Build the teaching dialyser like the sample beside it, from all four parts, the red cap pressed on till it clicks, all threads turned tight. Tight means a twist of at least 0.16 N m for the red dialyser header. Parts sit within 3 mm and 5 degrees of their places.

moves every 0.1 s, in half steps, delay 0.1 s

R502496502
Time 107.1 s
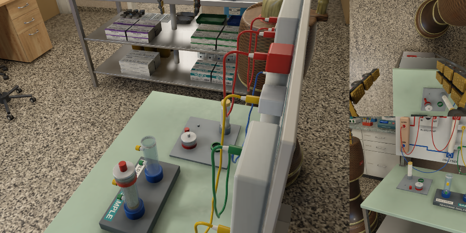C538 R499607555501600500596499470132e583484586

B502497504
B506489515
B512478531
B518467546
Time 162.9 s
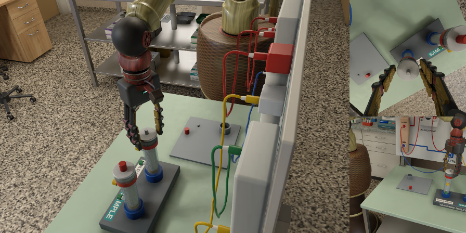C538 R471632402500600500427500432062e520531490

R500496504500384500500
R502496504500384502500
R502496504500384502500
R502496502500384502500
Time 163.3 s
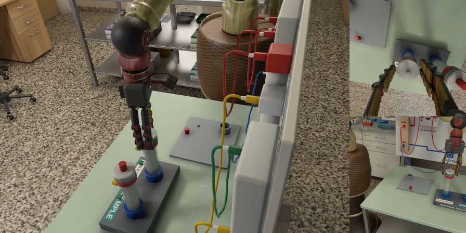C538 R471632402500600500489500401062e520531491

R502496504502384502500
R502496504502382502500
R502496504502382500500
R500496502500384500500
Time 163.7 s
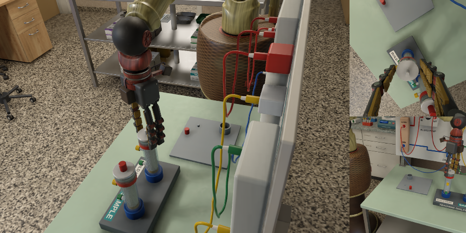C538 R471632402499600500573500431062e520531491

R500496502500384500500
R500494504500384502500
R502496504500384502500
R502496504500384502500
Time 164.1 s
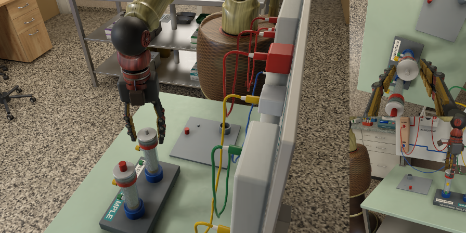C538 R471632402500600500600500505062e520531491

R502496502500382500500
R502496502502382500500
R502496504500384502500
R502496504500384502500
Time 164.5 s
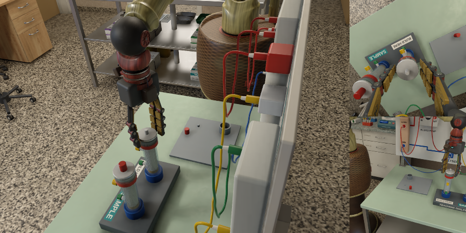C538 R471632402500600500564500577062e519531491

R502494504500384500500
R502496504500384500500
R500496502500384500500
R502496502500382502500
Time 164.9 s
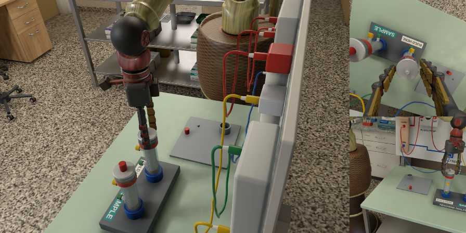C538 R471632402501600500488500599062e520531491

R502496502500390502500
R502496504500428500500
hold
R502496504500496500500
